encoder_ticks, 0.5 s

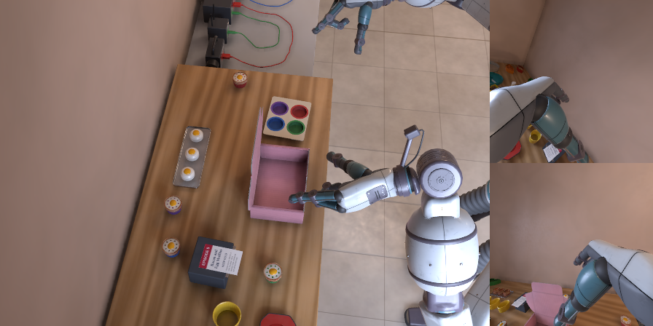R joints 40 66 -4 135 -115 49 -118, 592 -211 456, 34 68 -65, 90 -4 43, 83, tips 21 -14 152, 22 125 154, 9 54 93. L joints 63 53 -5 135 38 -100 111, 636 340 568, 76 -46 -46, -52 -85 -2, 83, tips 21 14 152, 22 -125 154, 8 -55 93. Torso joints 524. Base. Camera 696 986 1582, 8 -55 -83, -99 -12 -1
2508,2800,2005,3589,743,2605,708,83,21,-14,152,22,125,154,9,54,93,2764,2646,1995,3583,2475,913,3310,83,21,14,152,22,-125,154,8,-55,93,524,0,0,2048

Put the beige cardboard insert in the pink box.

2501,2803,2012,3588,747,2601,706,83,21,-14,152,22,130,153,8,55,93,2769,2645,1990,3585,2474,909,3312,83,21,13,152,22,-130,153,8,-55,93,524,6,27,2052
